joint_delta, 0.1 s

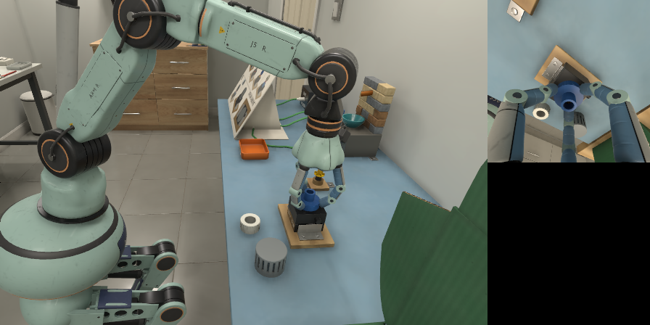R joints 40 20 74 9 75 55, 446 -329 77, -1 0 -100, -10 -99 0, 39, tips 0 -28 145, 24 14 146, -24 14 145. Torso joints 47. Base. Camera 148 -725 431, 31 81 -50, 94 -33 4

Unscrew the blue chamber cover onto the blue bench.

R500500497500503228485t500528486i466477475m536482476 B500500500
